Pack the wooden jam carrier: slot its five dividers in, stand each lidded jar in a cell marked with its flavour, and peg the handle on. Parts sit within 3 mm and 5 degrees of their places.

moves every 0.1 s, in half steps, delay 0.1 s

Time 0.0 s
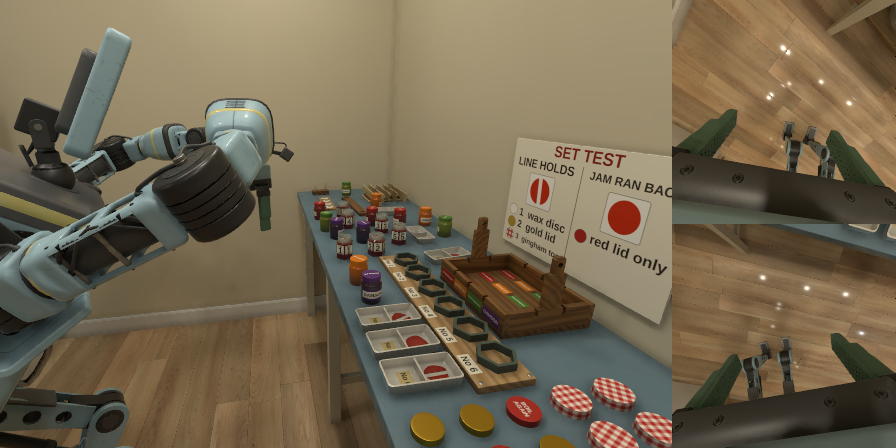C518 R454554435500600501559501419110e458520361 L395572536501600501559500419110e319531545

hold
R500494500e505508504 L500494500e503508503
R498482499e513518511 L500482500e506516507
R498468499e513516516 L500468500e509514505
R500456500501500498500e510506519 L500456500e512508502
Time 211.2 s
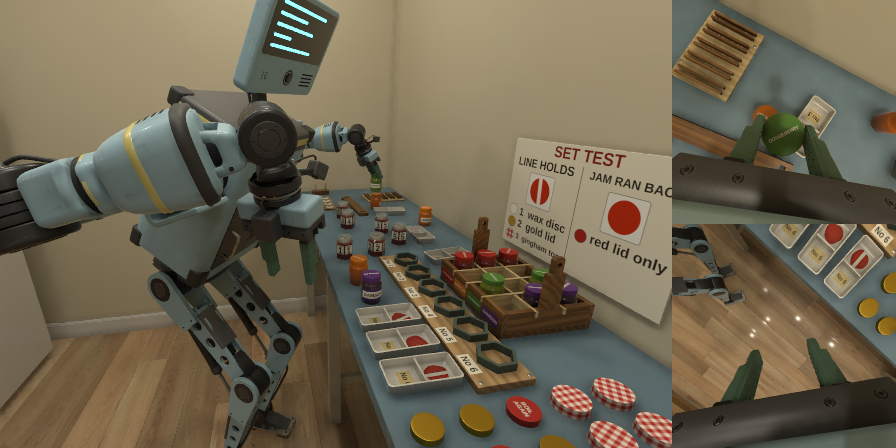C518 R482555372509598518590500456055e404523354 L549570635545586521542500409047e447532638

L543486397
L540490400
L541488404
L533492423
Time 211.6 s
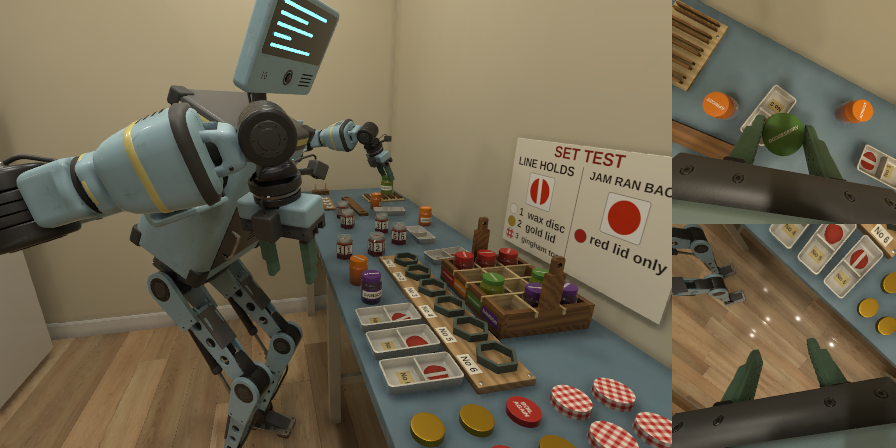C518 R482555372509598518590499456055e404523354 L558567613545587521543500409047e464530638

L523494445
L511496472
hold
hold
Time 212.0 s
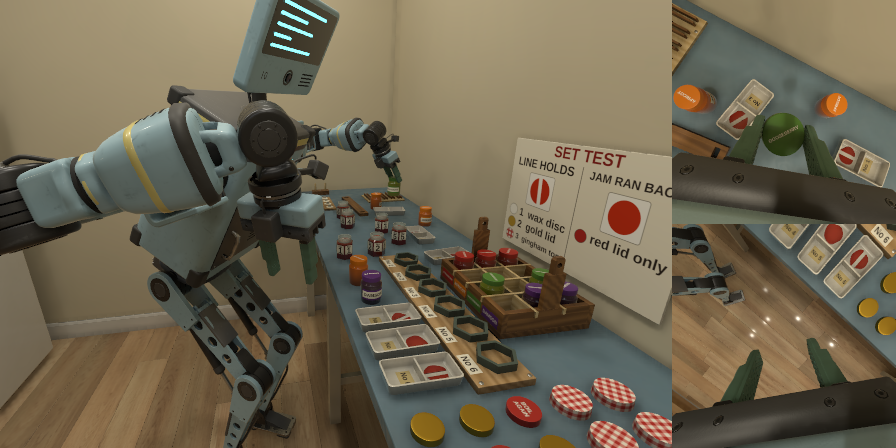C518 R482555372509598518590499456055e404523354 L563566603545587521542500409047e476529637

hold
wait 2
B501498498
B505492491
B510484481
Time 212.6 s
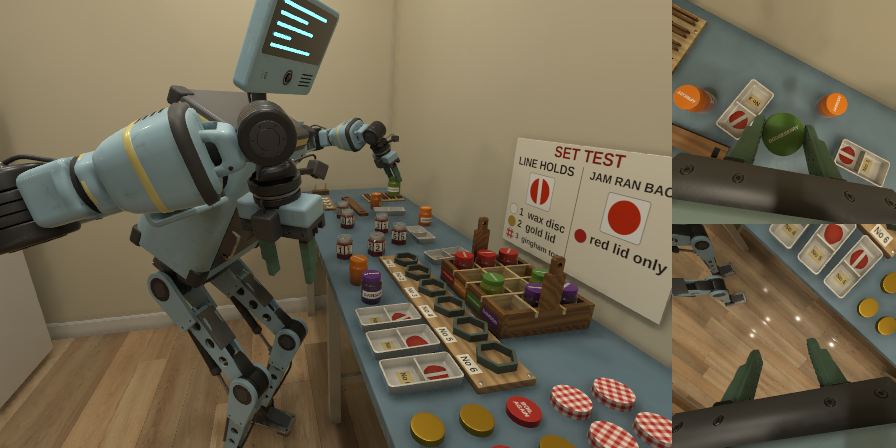C518 R482555372509598518590499456055e404523354 L563567603545587521542500409047e476529637

B515476473
B518471467
B519469465
B518470465
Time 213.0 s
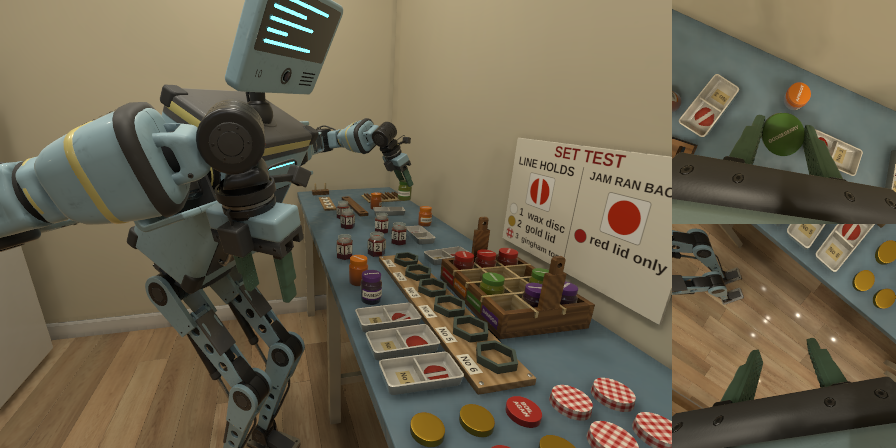C518 R474555357511598517586499449055e395523345 L572567581547587517535500406047e488529622

B516473469
B512479476
B508487485
hold
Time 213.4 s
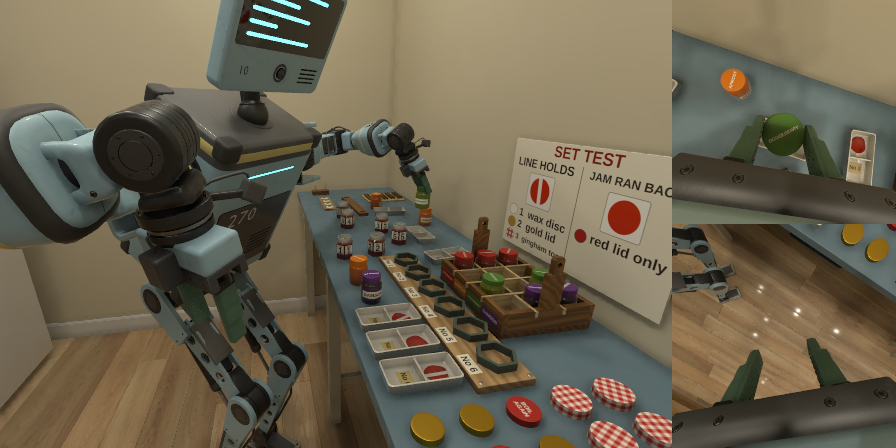C518 R463555338512598516581500442055e383523335 L581566553548587513527500404047e501529601

hold
hold
hold
hold
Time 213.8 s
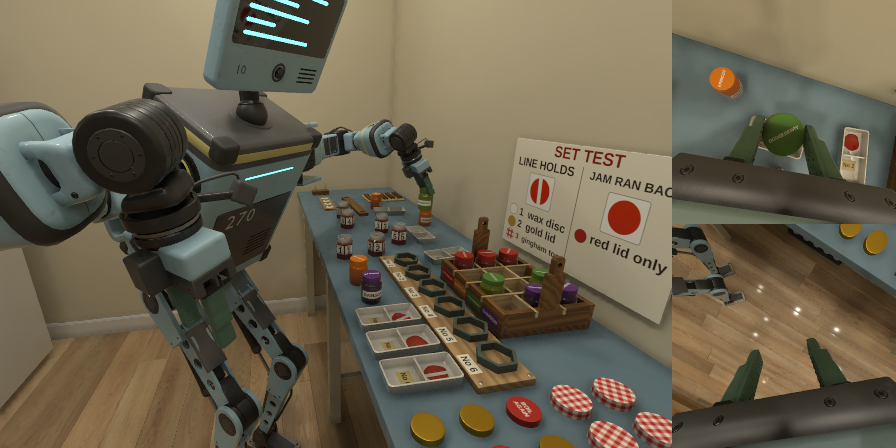C518 R462555338512598516581499441055e381523334 L582567551548587513526500403047e502529599

hold
hold
L500496500
L499474497
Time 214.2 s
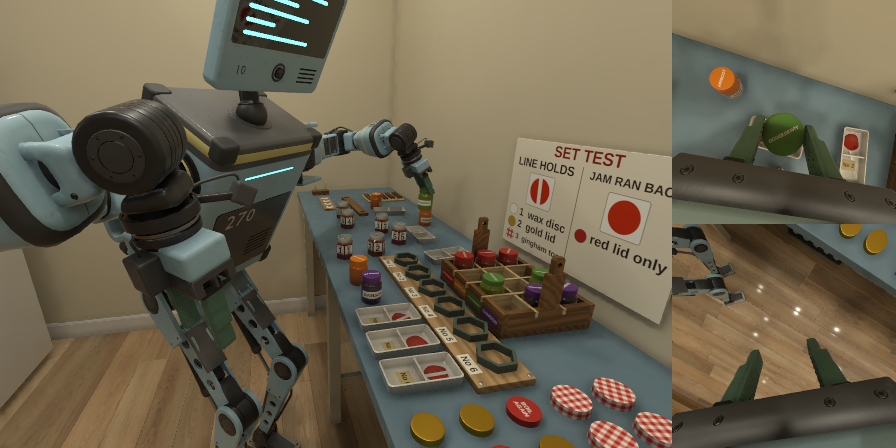C518 R462555337512598516581499441055e381523334 L582566551548587513526500403047e502529599

L500450494500502500500
L505426481500504500500
L510414461500508500500
L516424435500514500500
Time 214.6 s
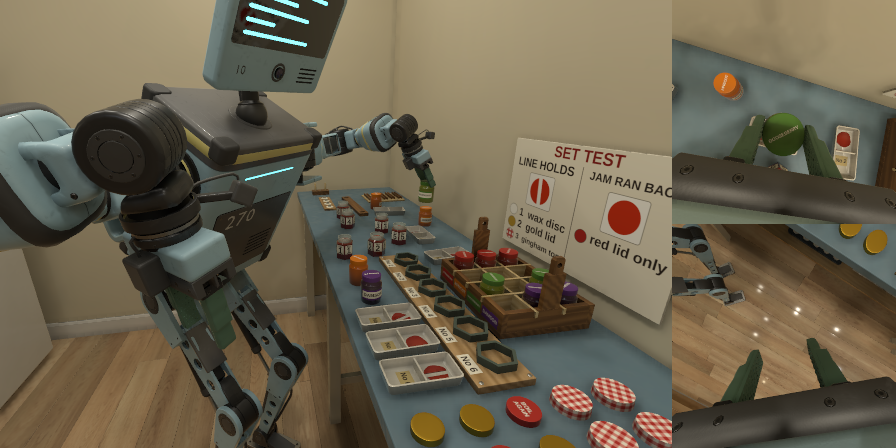C518 R462555337512598516581499441055e381523334 L582557549548587512524500403047e505528598

L519446415500518500500
L522470403501520498500
L523486395501522498500
L523494393500524500500
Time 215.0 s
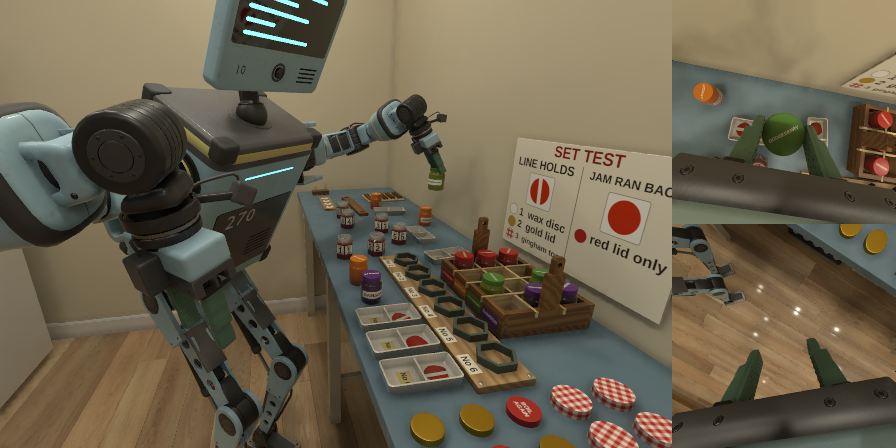C518 R462555337512598516581499441055e381523334 L586545532549587506512500401047e520525590

L524498391500524500500e561488442
L523500393500522500500e555488440
L523498395498522499500e554488437
L523500393498524499500e551492434
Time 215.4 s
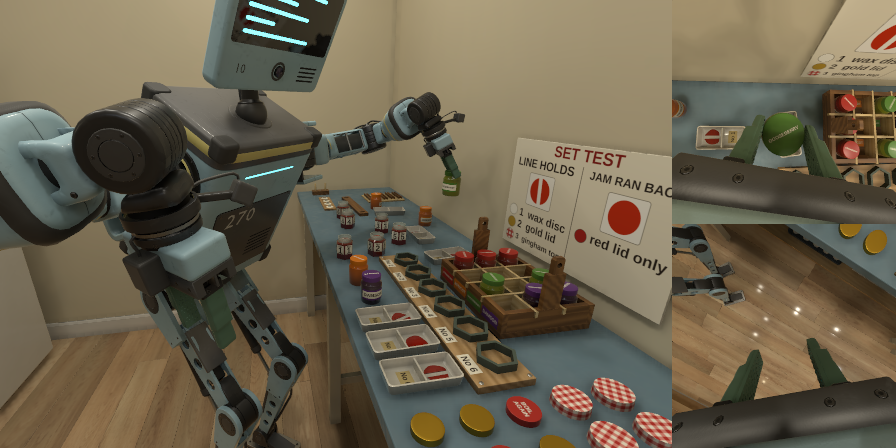C518 R462555337512598516581499441055e381522334 L591544508550587498495500400047e534523577

L523498395501524498500e548490430
L521498393501522498500e545492425
L521498393498522499500e542492424
L523500393498524499500e536494422
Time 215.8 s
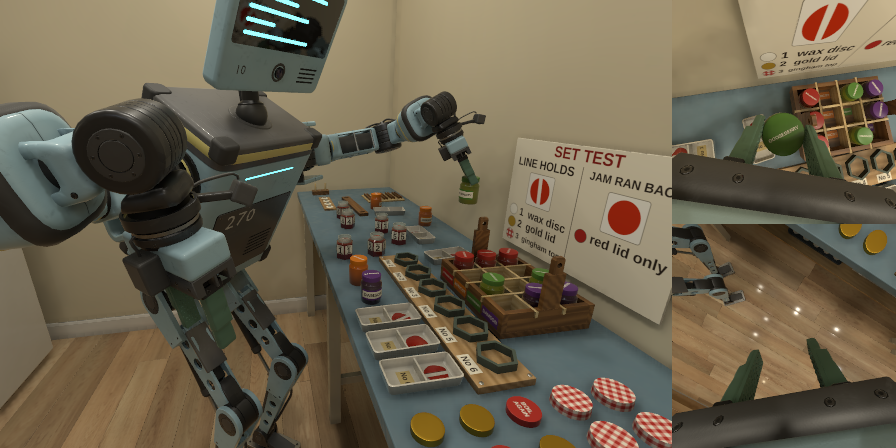C518 R462555337512598516581499441055e381523334 L595544485549587489478500402047e545521561

L523498395500524500500e532492422
L521498394500522500500
L521500393498522499500
L523508395499522497500
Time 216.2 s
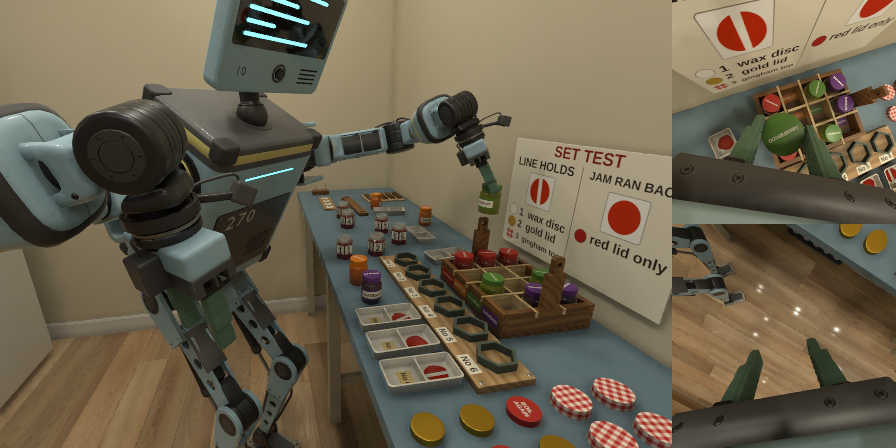C518 R462555337512598516581499441055e382523334 L600544462546587481461500408047e552519543

L521520399499522497500
L519542409500520500500
L516562423500518500500
L512582447498512499500e503532465
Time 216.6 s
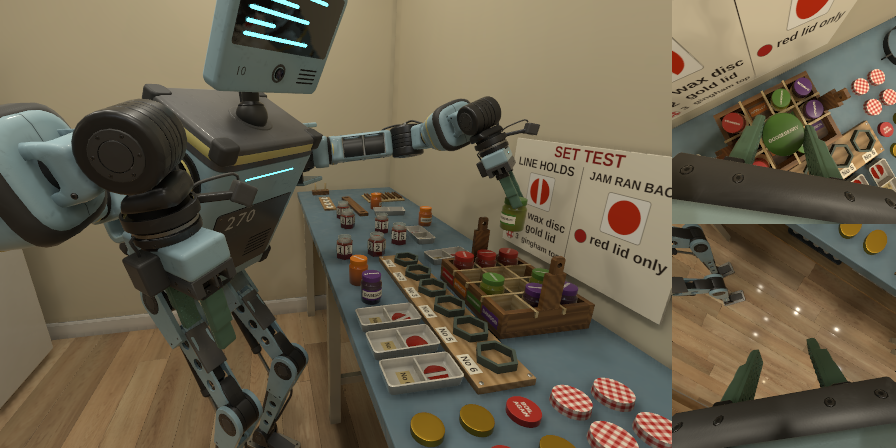C518 R462555337512598516581499441055e382523334 L604549440542587474447500415047e555521525

L507590471498508499500
L502576488
L499556497
L500526500
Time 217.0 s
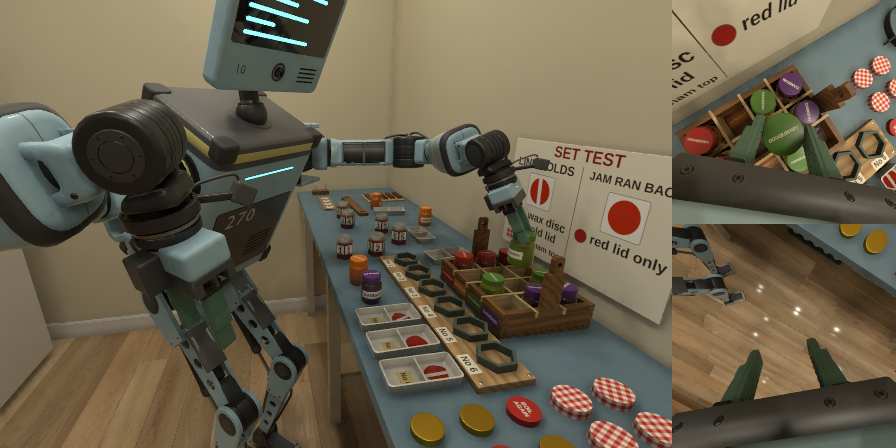C518 R462555337512598516581499441055e381523334 L606566432541586470441500419047e555529520

L499508502
hold
L499498502
hold
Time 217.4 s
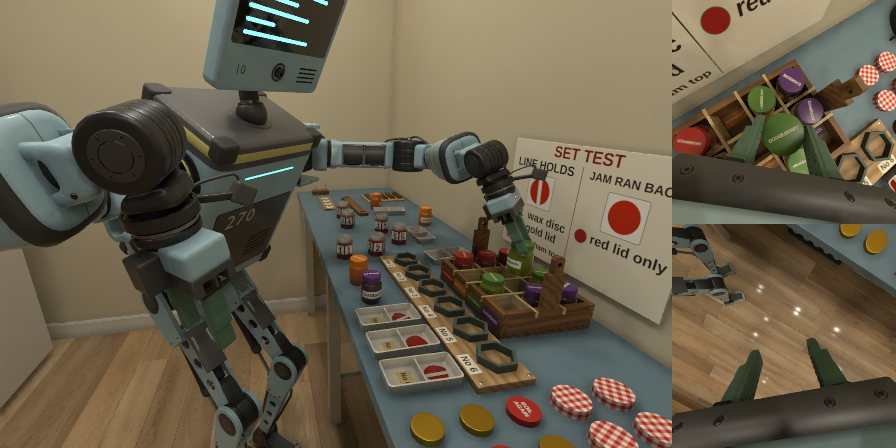C518 R462555337512598516581499441055e381523334 L606570431541586470441500419047e555531520

hold
hold
L499498502
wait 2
L500498500
hold
L500508496
L501528492
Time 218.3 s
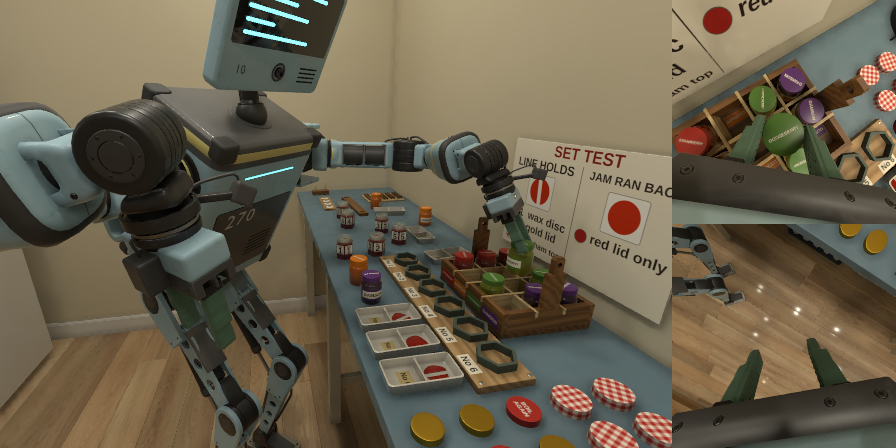C518 R462555337512598516581499441055e381523334 L606570432541586470441500419047e555531520

L502548490
L500560494
L500558500e499524497
L499548502e499516502
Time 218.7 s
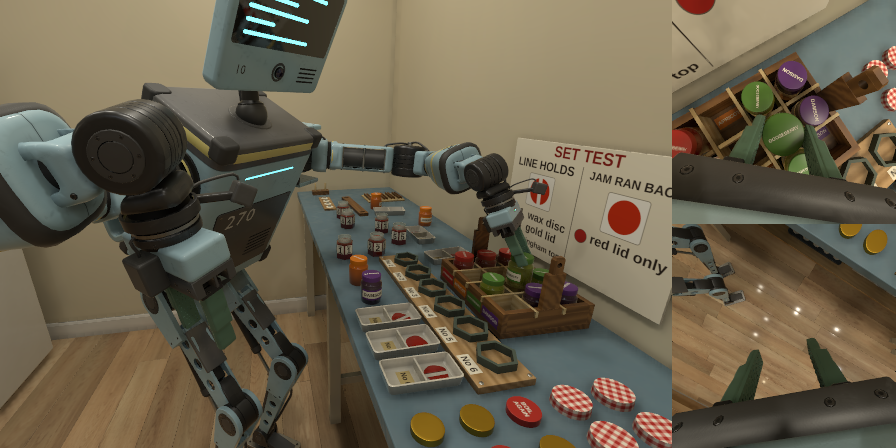C518 R462555337512598516581499441055e381523334 L606579430541586470441500419047e555536519

L499536502
L497532501
L500520500
L500508500
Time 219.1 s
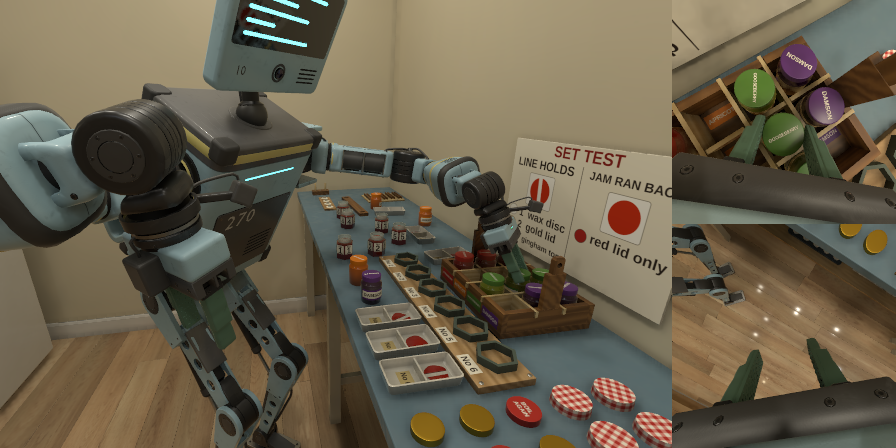C518 R462555337512598516581499441055e381523334 L606588430541586470441500419047e555539519

hold
hold
hold
L497502501500500500510
L497502501500500500508
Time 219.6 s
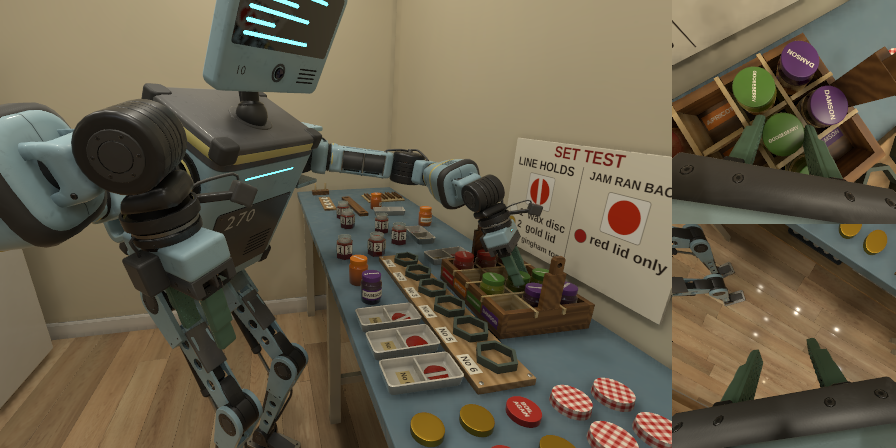C518 R462555337512598516581499441055e382523334 L606589430541586470441500419047e555540519

L500502500
hold
hold
hold
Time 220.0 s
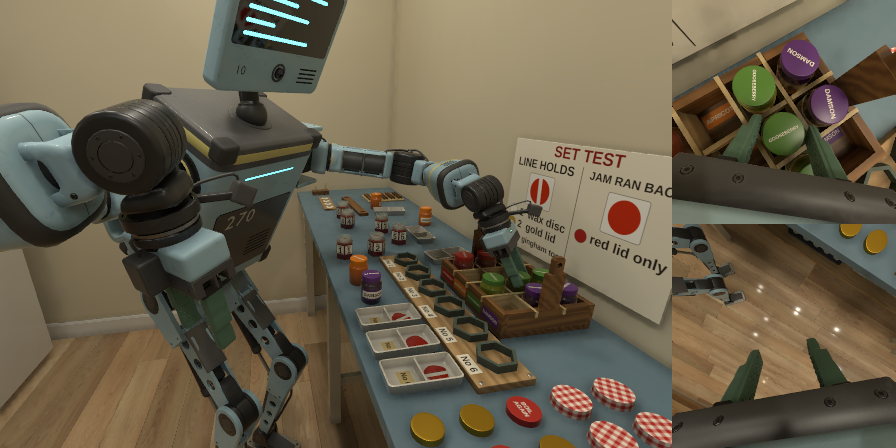C518 R462555337512598516581499441055e382523334 L606590430541586470441500419055e554540519

L500472500
L499442502
L499414508500498500500
L495402518502494501513e503450510
L490398537502490501500e501446530
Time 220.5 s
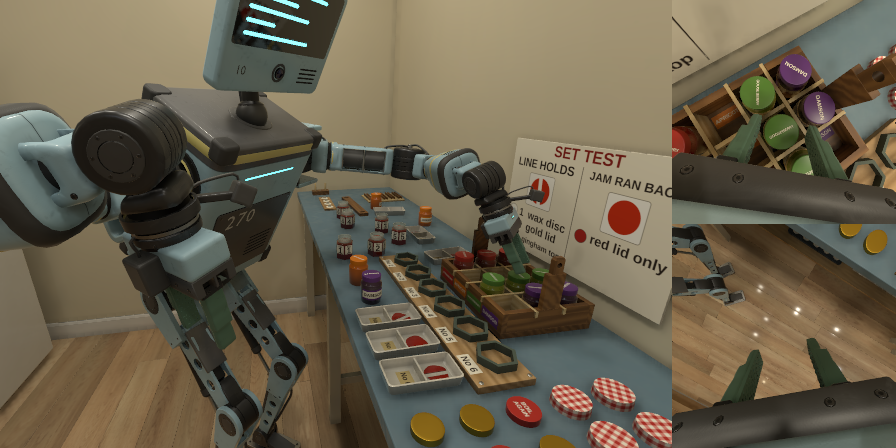C518 R462555337512598516581499441055e382523334 L606579431541586470442500419055e555535520

L486410559501486503500e499454547
L479436584503480503500
L476452598501476503500
L474478608500474504500
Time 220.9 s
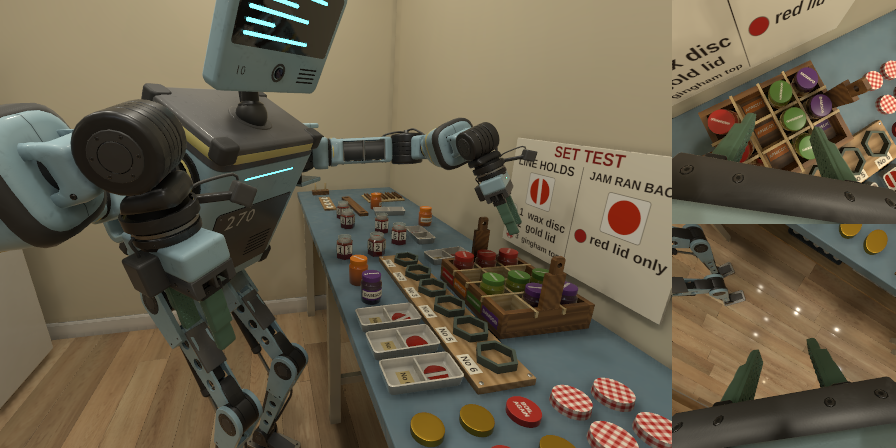C518 R462555337512598516581499441055e381523334 L603560443543587476451500413068e555526529

L473490612502472505500
L472498613502472505500
L470502613502472505500e471494583
L469502615502472505500
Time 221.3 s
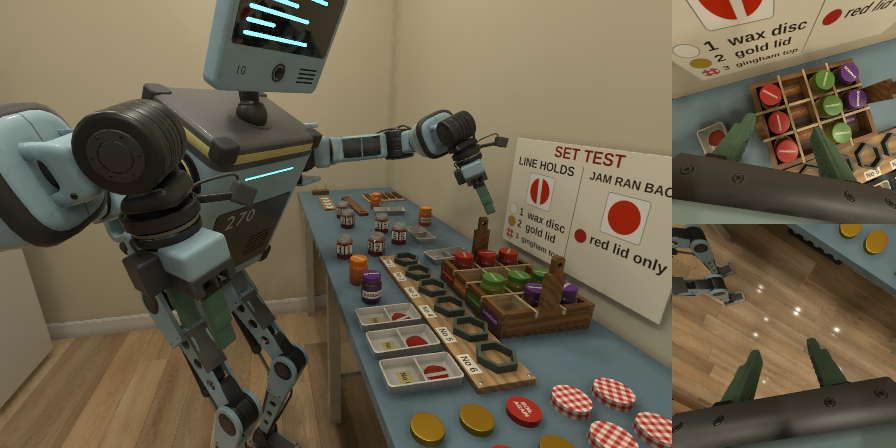C518 R462555337512598516581499441055e381523334 L597556467544588485469500405068e551525548

L470500613502472505500
L470502613500472504500
L470502613500472504500
L470502613500472504500
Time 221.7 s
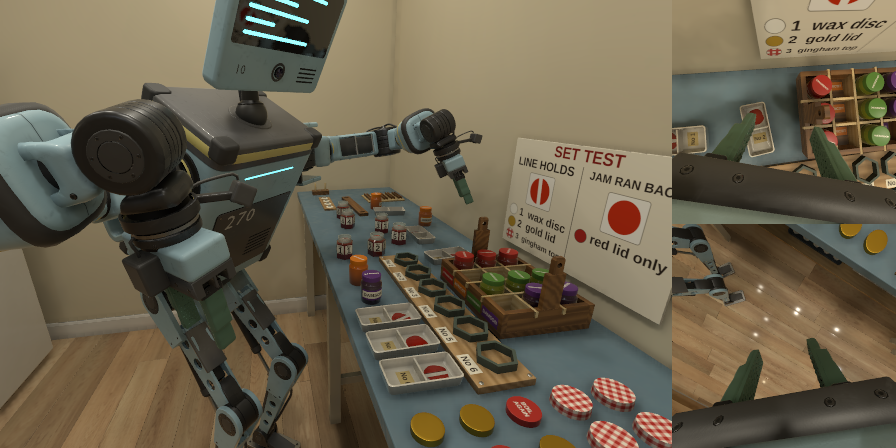C518 R462555337512598516581499441055e381523334 L591556491544590495489500401068e542525566

L471500611500472504500
L469500610502472505500
L469500610500472504500
L470502613500472504500
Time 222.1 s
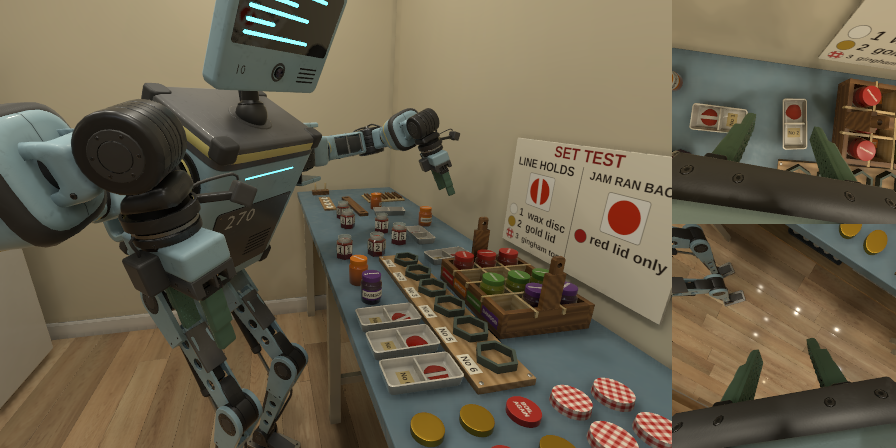C518 R462555337512598516581499441055e381523334 L584557516541591504510500401068e530526582

L469502610500474504500
L469500610500472504500
L469498610499472504500e423508546
L469500610499472504500e424512537
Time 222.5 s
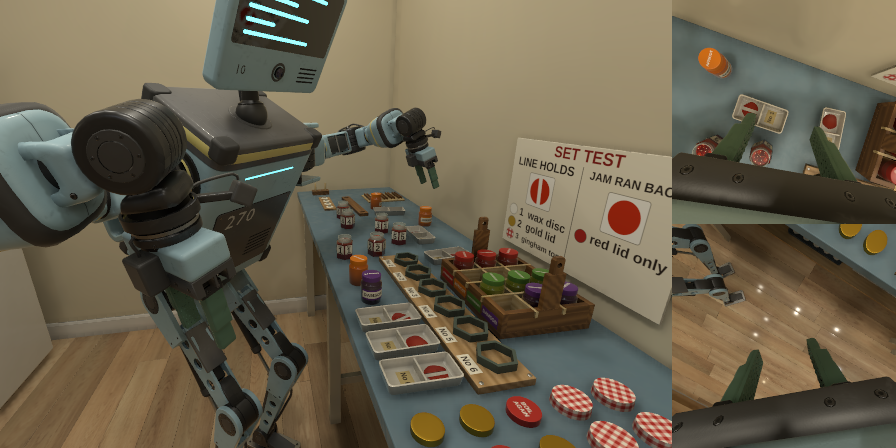C518 R462555337512598516581499441055e381523334 L578557540537592512531500405068e513526594

L469500610499472504500
L469500610499472504500
L469500610499472504500
L469500610499474504500e436510516
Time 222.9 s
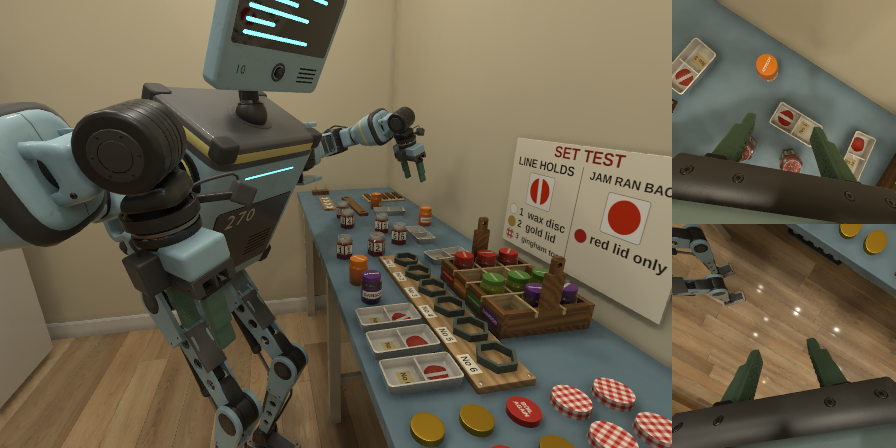C518 R462555337512598516581499441055e381523334 L572557561532593517547499412068e497528601

L470500608499474504500
L470500608499472504500
L469500610499472504500
L467498609499472504500e454482504
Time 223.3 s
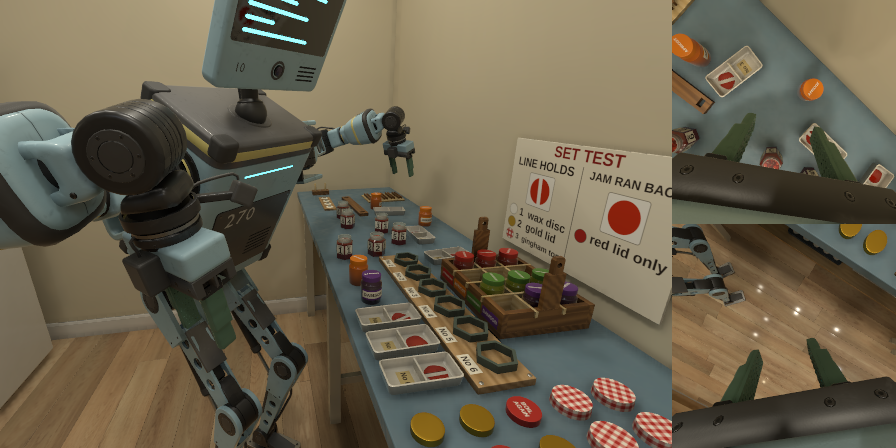C518 R462555337512598516581499441055e381522334 L565557588525595521566500425068e483530604

L470498608497472501500
L470498608497472501500
L470500608497472501500
L470506608499472502500
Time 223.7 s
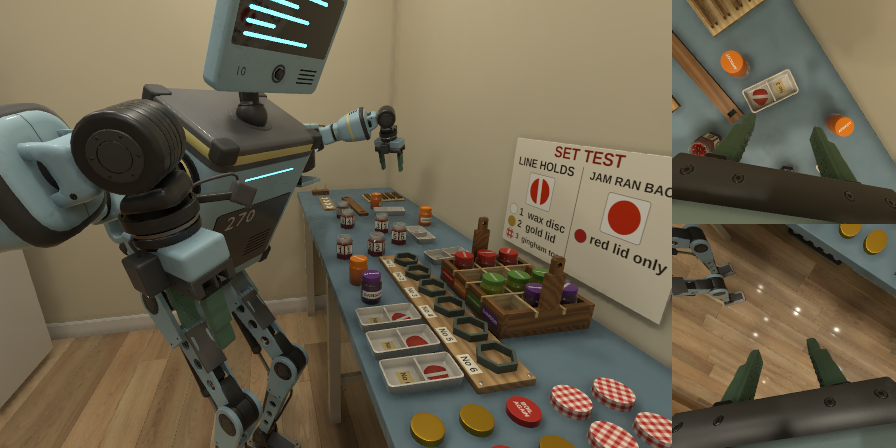C518 R462555337512598516581499441055e382523334 L559557612518596523580499441068e475527605

L469514606499474502500e489502500
L471534598497476501500e496508500
L476558587497478501500e496512500
L483580562499484502500e500518500
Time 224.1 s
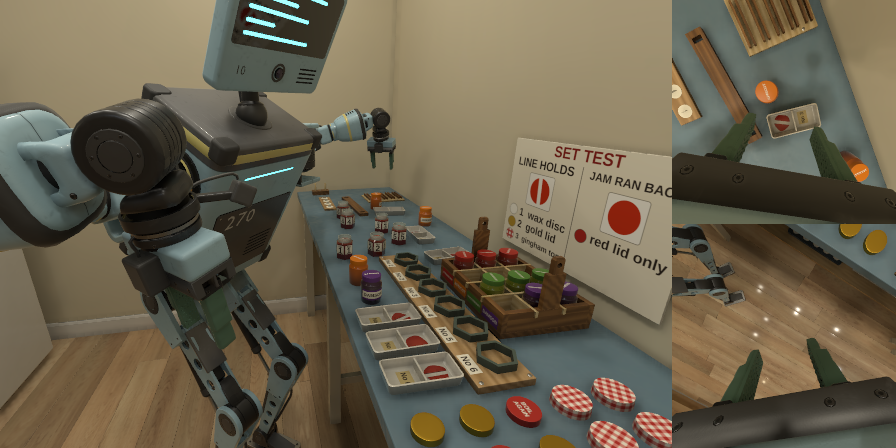C518 R462555337512598516581499441055e381523334 L552561635512596524591500458068e472527605

L490594539500490500500e494524500
L495582518e494520500
L498558506500498500500e498516499
L498532499e498510499
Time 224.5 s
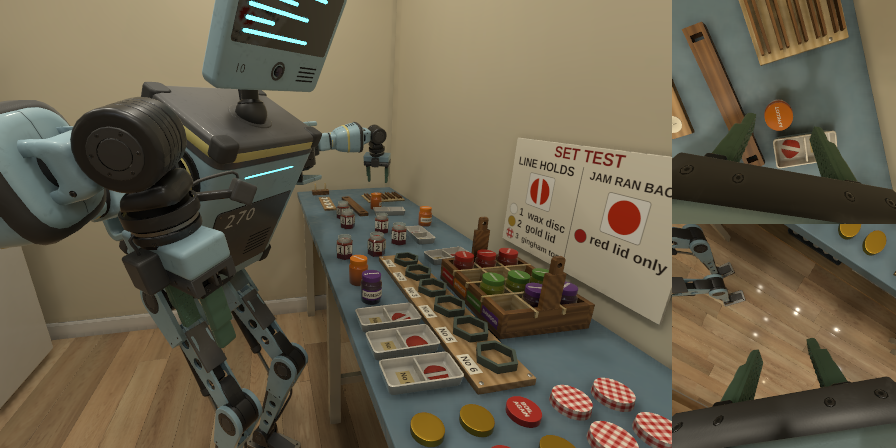C518 R462554337512598516581499441055e381522334 L550577645509597524594500466068e472531605

hold
hold
hold
L500516504
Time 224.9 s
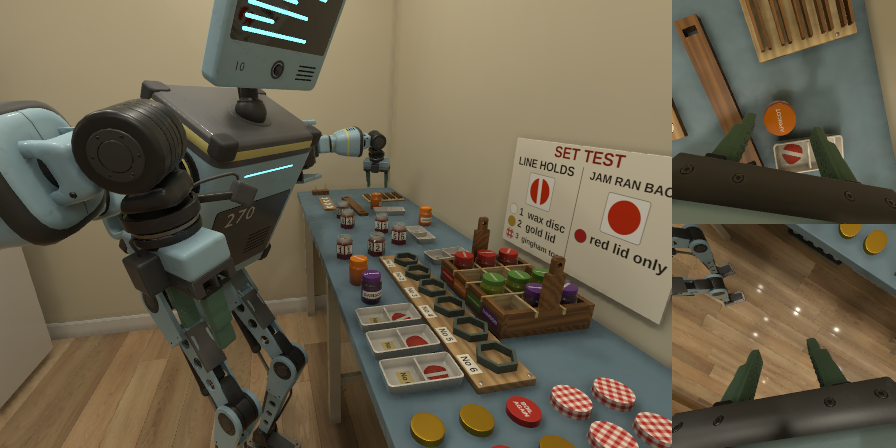C518 R462555337512598516581499441055e381522334 L549583645509597524594500466068e471532605

L497532507
L497542507
L498544506
L499538504
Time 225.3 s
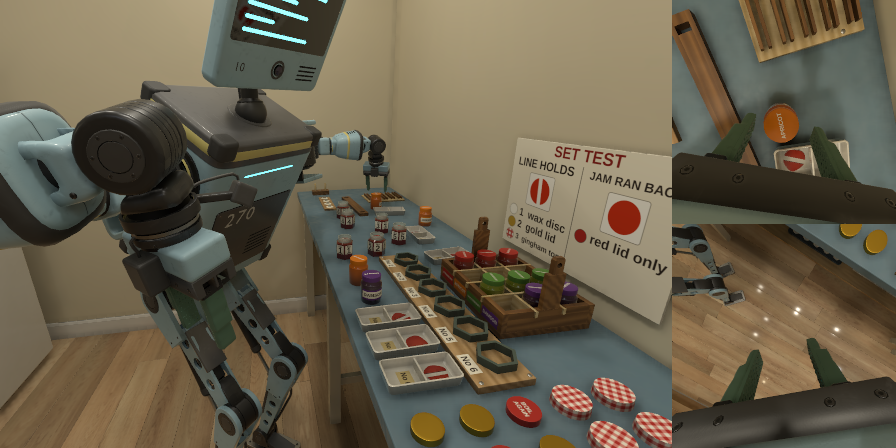C518 R462555337512598516581499441055e381522334 L549588646509597524594500466068e472533605

L497528501
L498516499
hold
hold
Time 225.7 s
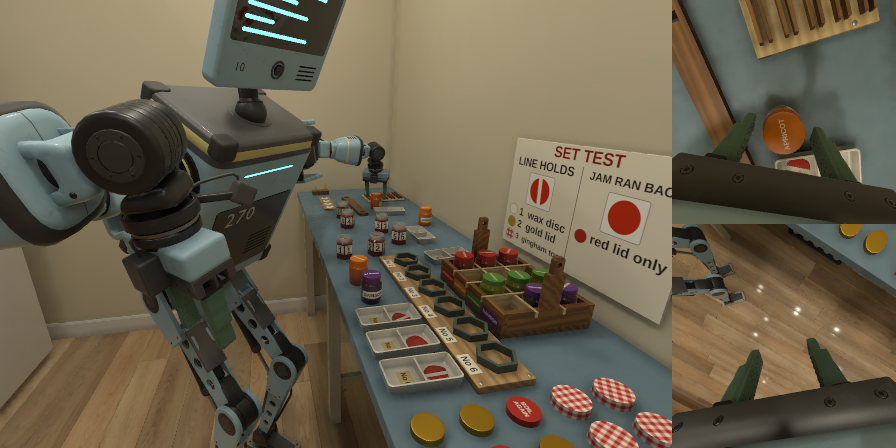C518 R462555337512598516581499441055e381522334 L549595647509597524594500466068e472535605

hold
L500500500500500500460
L500500500500500500460
L500500500500500500460
L500500500500500500460
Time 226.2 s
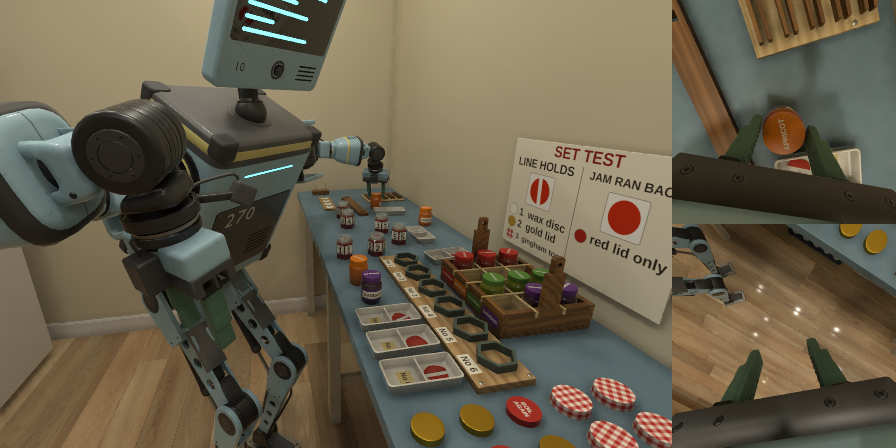C518 R462555337512598516581499441055e381522334 L549595646509597524594500466052e472535605

L500500500500500500490
L500500500500500500490
L500500500500500500490
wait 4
L500472500
L502442501e496490500
L502412501e500482500
L501392498e504472501
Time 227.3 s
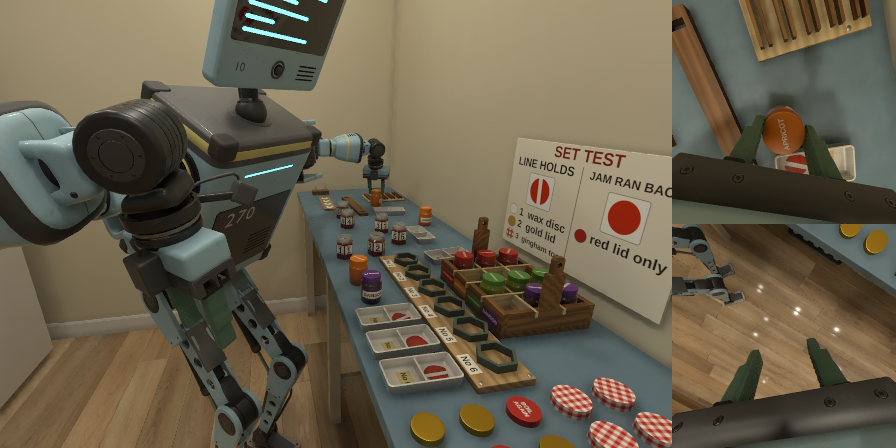C518 R462555337512598516581499441055e381521334 L549589647509597524594500466047e472534605

L501384492500502500500e508472501
L505384487500506500500e513468501
L511392472502510501500
L515400454502516501500
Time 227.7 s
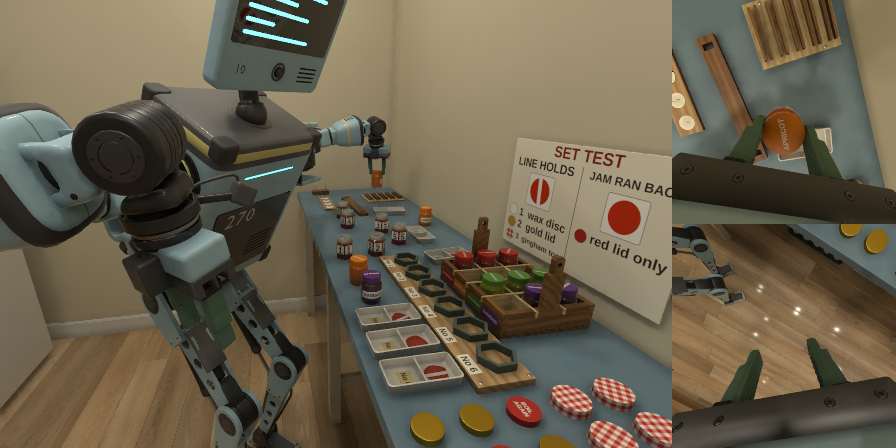C518 R462555337512598516581500441055e381523334 L549568646509597524594500465047e473528605

L521414433500522500500e507470498
L525430417500528500500e499458497
L531452402500534500500e500452496
L531472394500538500500e496456494
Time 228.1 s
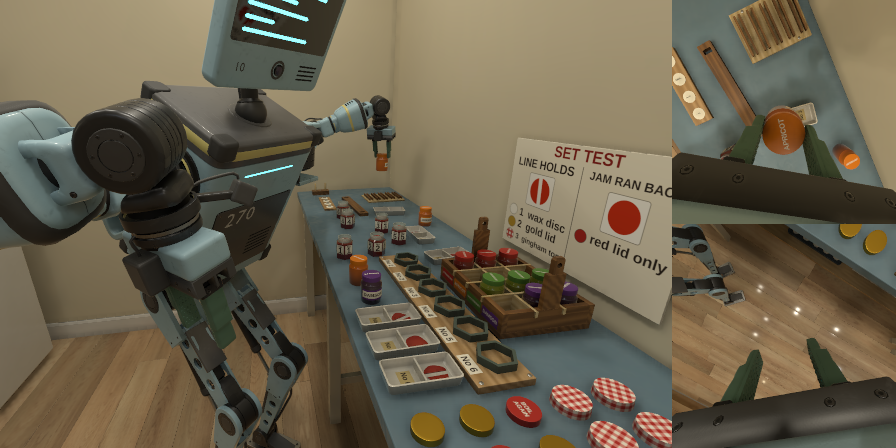C518 R462555337512598516581499441055e381522334 L553546632513596523587500450047e475520605

L533488391498538499500e506476496
L532498388498538499500
L534502387500538500500
L534500387500538500500
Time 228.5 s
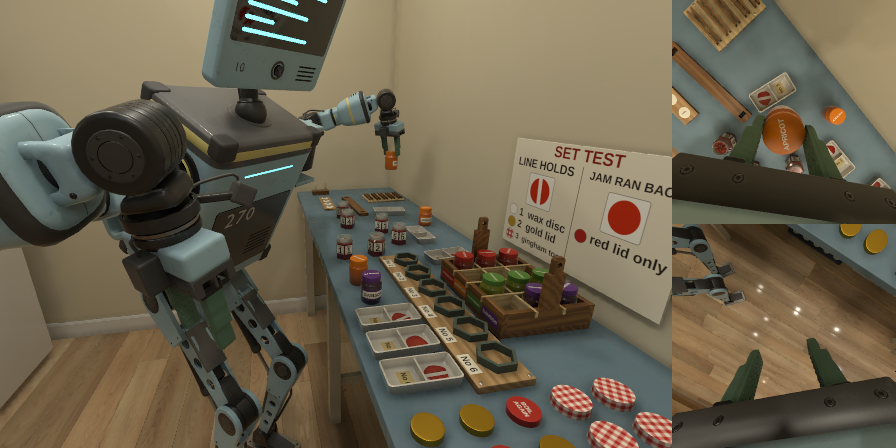C518 R462555337512598516581499441055e381522334 L560542608519596518569500428047e476514604

L532502386497540501500
L532502388497540501500
L534500389500538500500e563516492
L534498389500538500500e571520488
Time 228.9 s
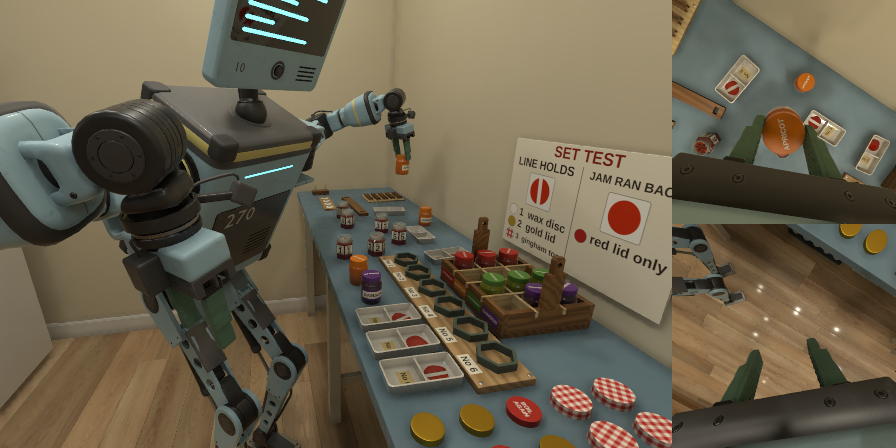C518 R462555337512598516581499441055e381522334 L566543584523597512545500411047e485515603

L532500388500538500500
L532500386498538499500
L532500388500538500500
L532500388500540500500
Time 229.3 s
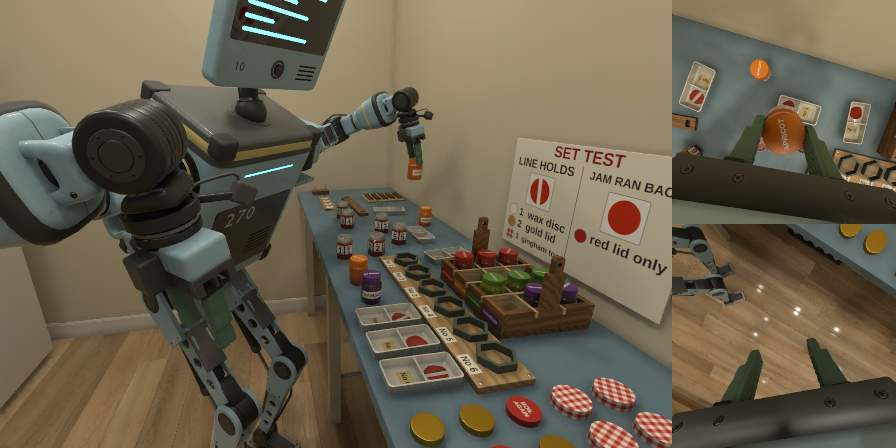C518 R462555337512598516581499441055e381522334 L573543559526597505518500402047e502519599

L532500388498538499500
L532500388497538501500
L532500388500538500500
L530500387500538500500e584520431
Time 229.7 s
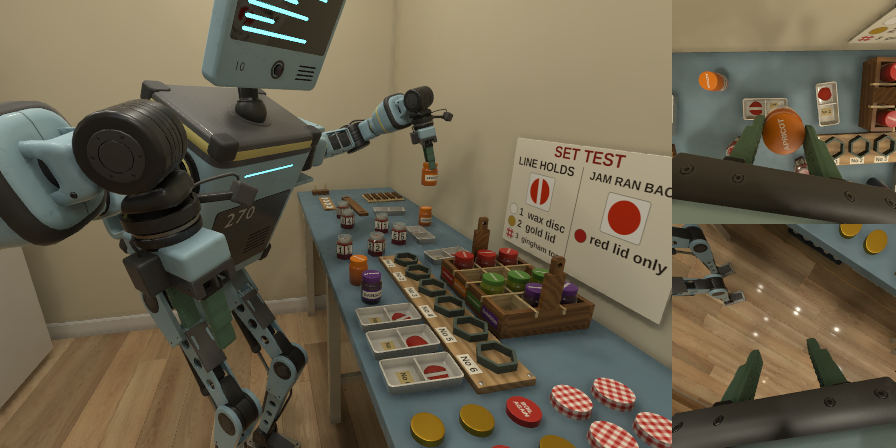C518 R462555337512598516581499441055e381522334 L580543535525597497489500401047e521524589

L530498387500538500500
L530496387498540499500
L530500387498540499500
L530502387500538500500e554500420
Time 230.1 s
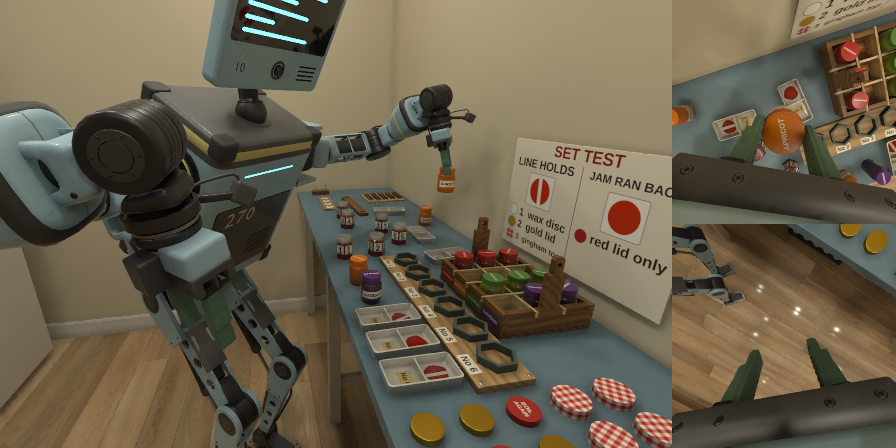C518 R462555337512598516581499441055e381522334 L586543510523597490461500408047e538528573

L529500389500538500500e549486416
L529498389498538499500e543488414
L530498387498538499500
L530500387499538497500
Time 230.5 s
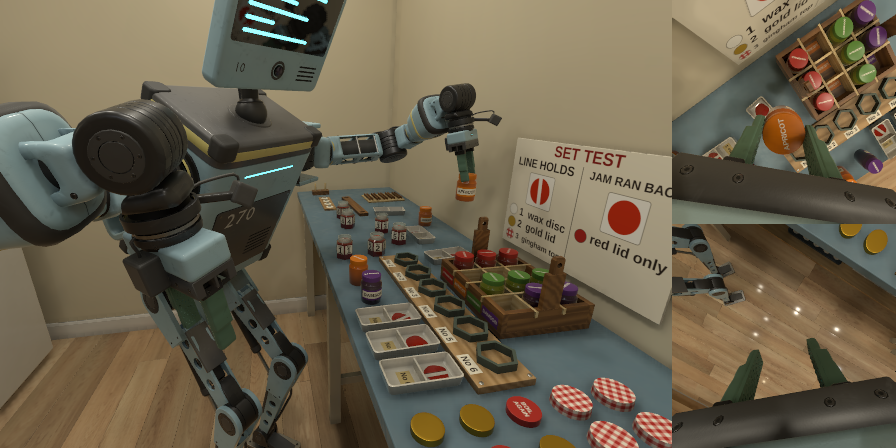C518 R462555337512598516581499441055e381522334 L592543486519597484436500423047e549527554

L529508389499538497500
L527520395498536499500
L526542403500534500500
L523566417500528500500
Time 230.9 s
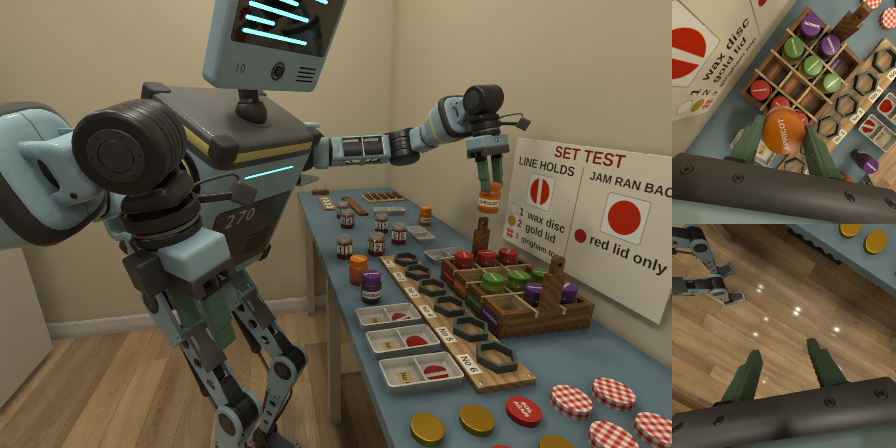C518 R462555337512598516581499441055e381522334 L598545462514597479417500444047e554527533

L516588442498520499500
L511598466498512499500e497542484
L505584487500506500500e496534499
L501560496e498522506
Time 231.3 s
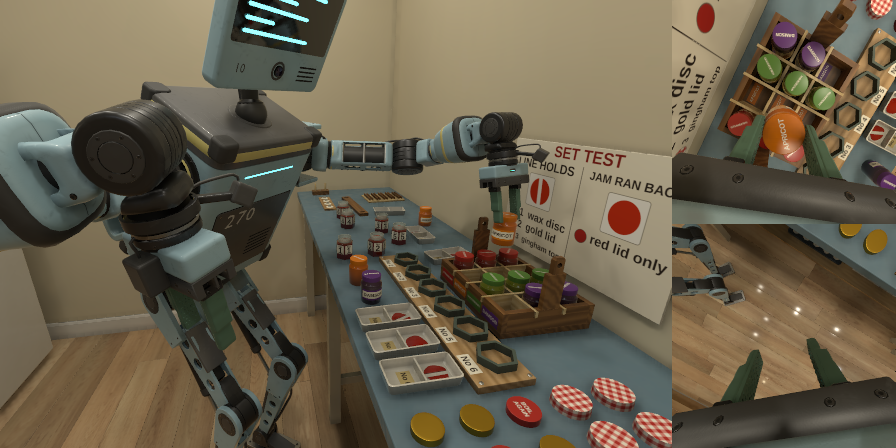C518 R462555337512598516581499441055e381522334 L601559448511597477409500458047e555533522

L499532502500500500500e500514506
hold
hold
hold
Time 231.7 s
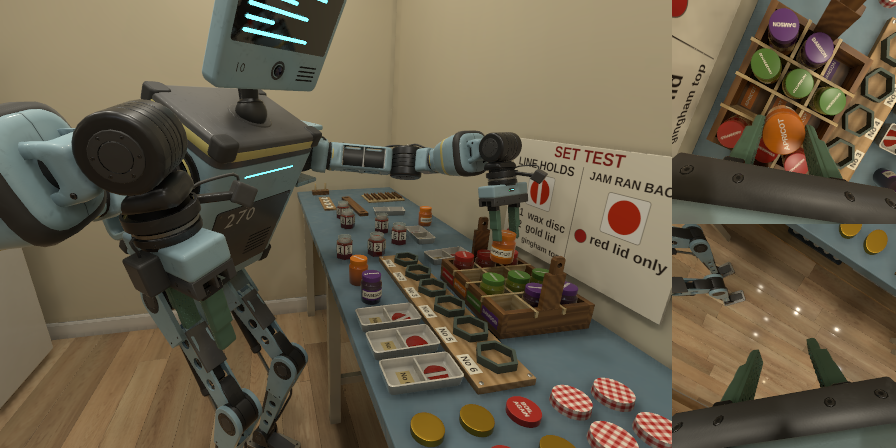C518 R462555337512598516581499441055e381522334 L602570447511597476409500459047e555537523

L500520496
L501542492
L500560494
L499562497
